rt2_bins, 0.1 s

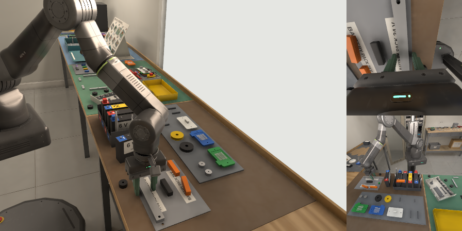R 306 -561 865, 0 0 -100, -97 26 0, 42. Base. Camera -27 -1010 1433, 60 64 -48, 75 -66 8

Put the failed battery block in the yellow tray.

0 128 128 135 128 128 126 157 128 128 128
